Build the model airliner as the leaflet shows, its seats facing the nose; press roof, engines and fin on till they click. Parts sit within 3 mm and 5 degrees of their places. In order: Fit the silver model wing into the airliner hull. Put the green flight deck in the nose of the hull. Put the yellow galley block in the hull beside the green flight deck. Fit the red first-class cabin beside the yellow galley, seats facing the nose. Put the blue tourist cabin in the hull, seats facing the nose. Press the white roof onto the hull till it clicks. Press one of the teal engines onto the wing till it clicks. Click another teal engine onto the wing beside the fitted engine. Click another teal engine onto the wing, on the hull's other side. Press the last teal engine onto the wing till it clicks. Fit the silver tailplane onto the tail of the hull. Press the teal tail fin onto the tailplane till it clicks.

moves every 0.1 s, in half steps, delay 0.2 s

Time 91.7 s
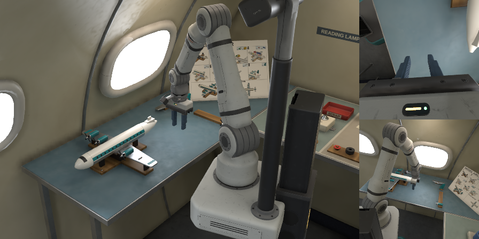C529 R502746675499600499423500564039e528614622

R609514586
R611514587
R611514587
R611516587
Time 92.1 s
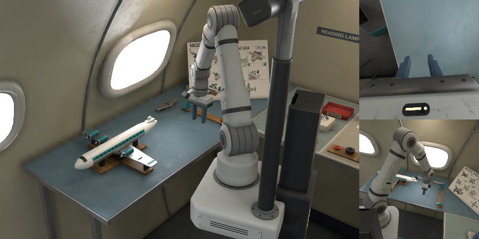C529 R524748692499600499423500564039e537618633

R605520584
R598522579
R581520565
R557518546
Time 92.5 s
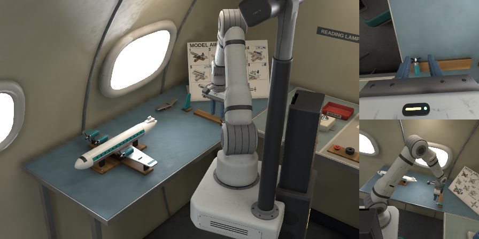C529 R545752709499600499423500564039e547625644

R531514524
R512506511
hold
hold
